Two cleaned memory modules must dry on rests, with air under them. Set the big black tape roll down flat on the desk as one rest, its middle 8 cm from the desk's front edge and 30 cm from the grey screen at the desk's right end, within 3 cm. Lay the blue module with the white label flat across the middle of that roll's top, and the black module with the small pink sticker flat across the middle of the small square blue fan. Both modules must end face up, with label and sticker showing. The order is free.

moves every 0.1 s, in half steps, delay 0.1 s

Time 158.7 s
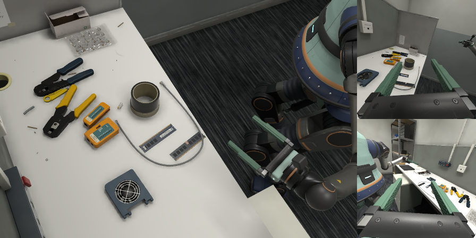C557 R565675515494507400400495505080e631707571 L558694368431507572567469567080e654718361

hold
L486506510498500499500
L464518526496498499500
L444530545491496495500
L430538553482494490500
L423542557477492486500
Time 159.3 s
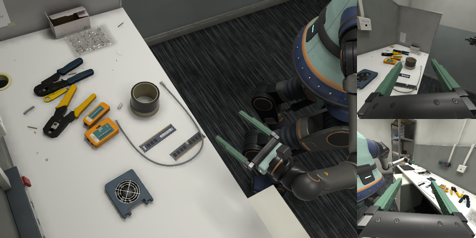C557 R565675515494507400400495505080e631707571 L549699375430512571565471570080e652718361

L420544558475490486465
L423544557475490486500
L420546558473490485500
L421544557474490483500
L423544557474490483500
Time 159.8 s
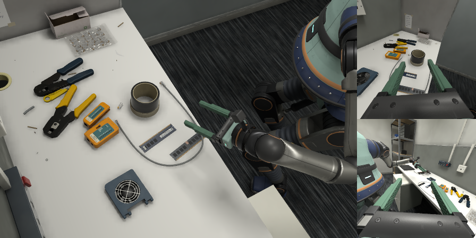C557 R565675515494507400400495505080e631707571 L528711391429538559556480580057e641711352

L428542553475492486500
L437536547478492489500e411444482
L442532542480492489500e413454497
L447530535482492490500e419482516
L448530532482492490500e423516536
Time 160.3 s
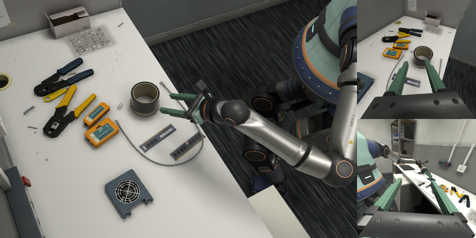C557 R565675515494507400400495505080e631707572 L510721404431557544549492587045e617696345

L447530533484492491500e427538552
L449526536486494491500
L453522535489496494500
L463518530
L472514521498500499500
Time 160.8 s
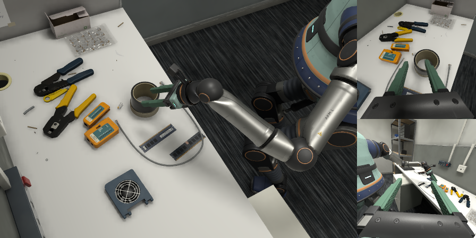C557 R565675515494507400400495505080e631707571 L497728414433567533544500590045e598703358

L486506510
hold
L500500500
hold
L497504501
L489518503
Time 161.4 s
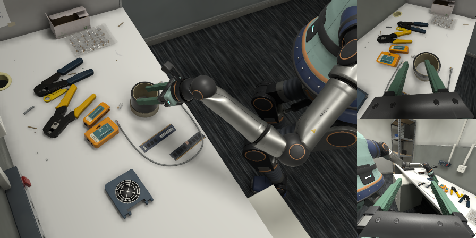C557 R565675515494507400400495505080e631707571 L494730416434567533544500590045e595705362

L475536505
L473546504
L480546504
L489538501
L496528501
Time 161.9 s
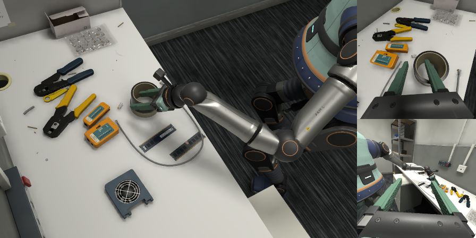C557 R565675515494507400400495505080e631707571 L489739417434567533544500590045e593708367

L500516500
hold
L499500502
L500500500500498500460
L500500500500498500460
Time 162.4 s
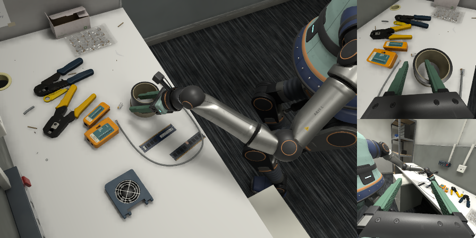C557 R565675515494507400400495505080e631707571 L488742417434567533544500590045e593709368

L500500500500500500460
L500500500500500500466
hold
hold
hold
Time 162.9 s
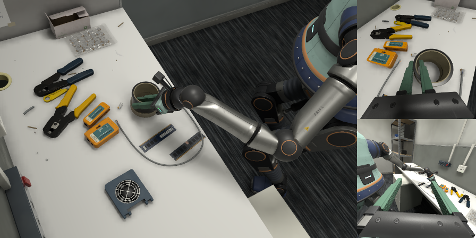C557 R565675515494507400400495505080e631707571 L489742417433567532544500590014e593710368

hold
L500498500
L500488500
L500474500
L498466499
L500468500
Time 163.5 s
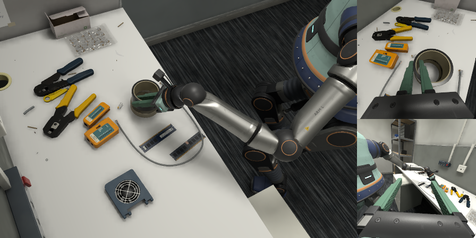C557 R565675515494507400400495505080e631707571 L489739417433567532543500590014e593709367

L500478500
hold
hold
hold
L495504528
L490508558
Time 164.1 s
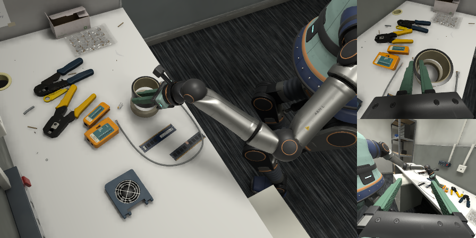C557 R565675515494507400400495505080e631707571 L488735417433567532543500590014e592707367

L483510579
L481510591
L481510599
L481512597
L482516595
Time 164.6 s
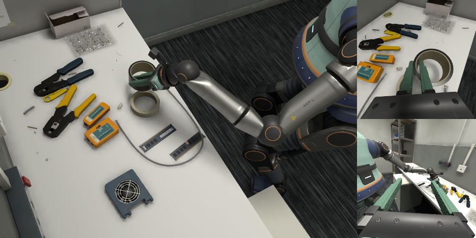C557 R565675515494507400400495505080e631707571 L484738437433567532544500590014e584711382

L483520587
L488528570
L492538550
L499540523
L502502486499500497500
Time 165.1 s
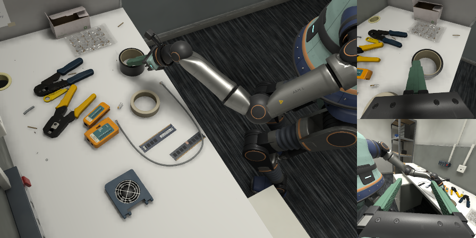C557 R565675515494507400400495505080e631707571 L480741459432565533544500590000e579712399

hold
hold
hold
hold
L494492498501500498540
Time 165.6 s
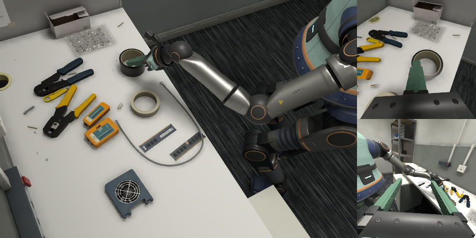C557 R565675515494507400400495505080e631707571 L480741457432566533544501590000e579712398

L488484498499500497540
L479486500499500497540
L477498501501500496533
L483510501501500498500
L494520500
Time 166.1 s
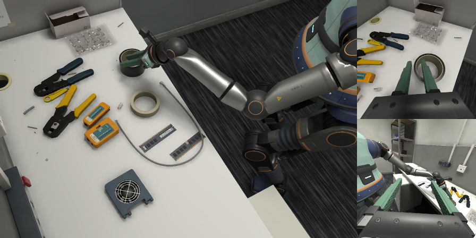C557 R565675515494507400400495505080e631707571 L476740457434568532544500590030e576709400

L500532500
L500538500
L500532500
L500522500
L500512500
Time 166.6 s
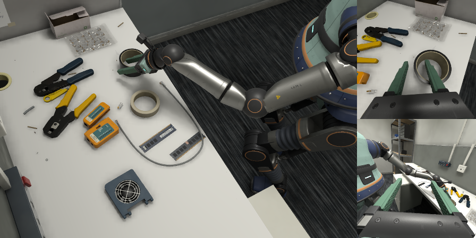C557 R565675515494507400400495505080e631707571 L475747457434568532544500590045e577710402

hold
hold
L500500500500500500460
L500500500500500500460
L500500500500500500460
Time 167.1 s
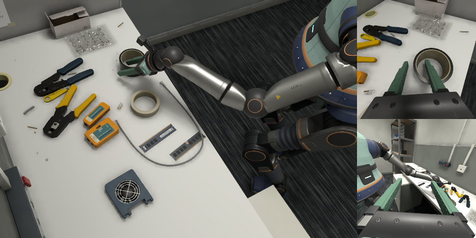C557 R565675515494507400400495505080e631707571 L475749457434568532544500590044e577710402

L500500500500500500466
hold
hold
L500498500
L500488500
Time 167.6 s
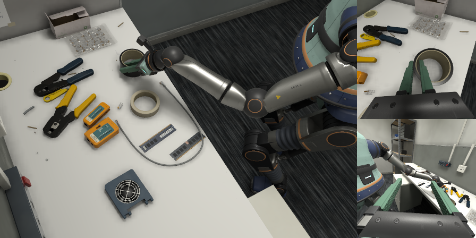C557 R565675515494507400400495505080e631707571 L475749457434568532544500590015e577710402

L500476500
L500468500
L499466502
L500478500
L500490500
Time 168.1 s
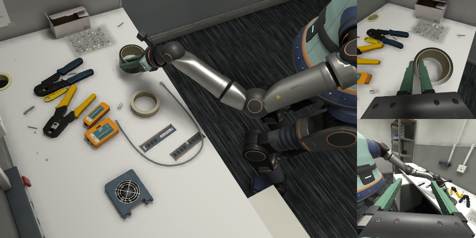C557 R565675515494507400400495505080e631707571 L475743457434568532544500590014e576709401

hold
hold
L515516505498500493500
L529532507497500489500
L525536508
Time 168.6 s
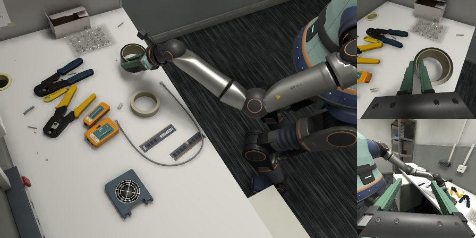C557 R565675515494507400400495505080e631707571 L478744458436570532544499590013e576709401

L510530503499500497500
L502520501
hold
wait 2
L500506500500500500532
hold
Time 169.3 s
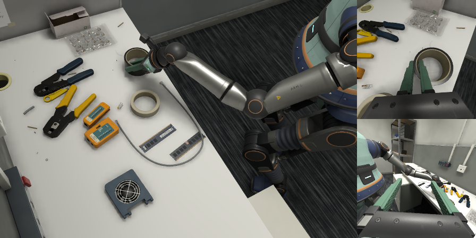C557 R565675515494507400400495505080e631707571 L480749458438572531544499590013e577711401

hold
hold
hold
hold
L505484497
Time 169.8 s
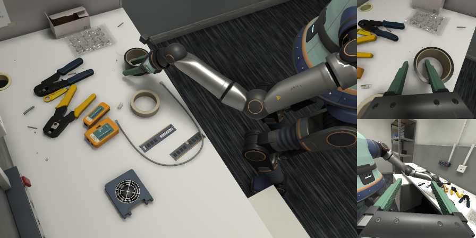C557 R565675515494507400400495505080e631707571 L480749458438572531544499590045e577711401

L513456492
L526440473500494500500
L542444446500482500500
L553464433499472502500
L551488432499466502500e541528458
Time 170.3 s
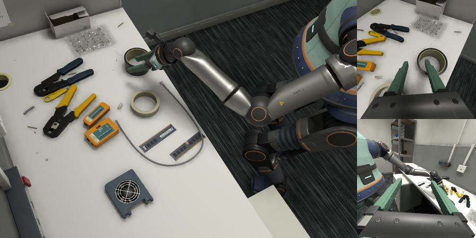C557 R565675515494507400400495505080e631707571 L485739452436572527538499592045e579711393

L547502433499462502500e537522464
L548508429499460502500e528504452
L549508432497460501500e512476437
L549508434497462501500e498448428
L549510432499462502500e492436432
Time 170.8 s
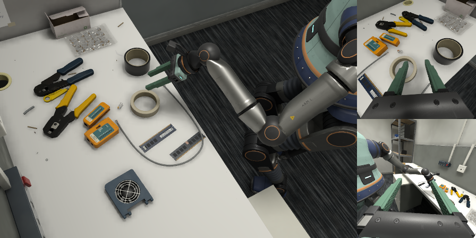C557 R565675515494507400400495505080e631707571 L499738434428570504505500600045e587713380

L552510430499460502500e493436443
L551510432499460502500e494446458
L549508432497462501500e498458468
L551508432497462501500e502470475
L551508432499462502500e507480479
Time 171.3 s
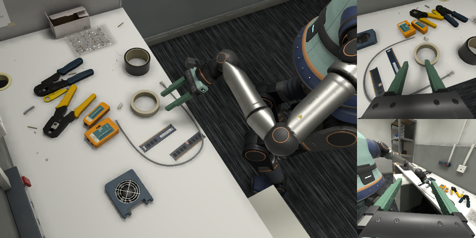C557 R565675515494507400400495505080e631707571 L512740416430567477470501595045e586698366

L553508433499462502500e510486482
L553508433500460500500e511492485
L552508435500464500500e510484482
L551508439497472501500e514480475
L542506446497480501500
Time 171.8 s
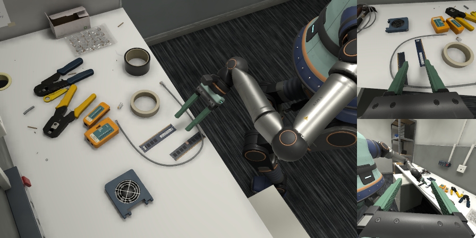C557 R565675515494507400400495505080e631707571 L527742398441566454439500579045e589694360

L531506462500490500500
L520504477
L507500490
L501500498
hold
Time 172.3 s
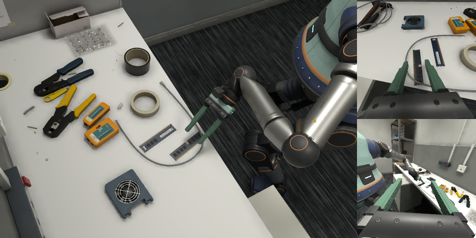C557 R565675515494507400400495505080e631707571 L534743389444565448432500573045e593690355

hold
L492514491
L486530485
L486538485
L490536491500500500500e494500504
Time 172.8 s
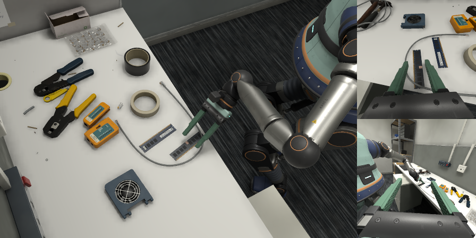C557 R565675515494507400400495505080e631707571 L532747387445565448432500573045e594691354

L495530496e490494505
L498522499e490494505
L500512500
hold
L500502500
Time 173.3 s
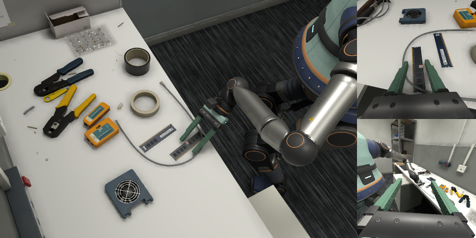C557 R565675515494507400400495505080e631707571 L531753386445565448432501573045e592690355

L500502500500500500460
L500502500500500500460
L499502502502500501460
hold
hold
hold
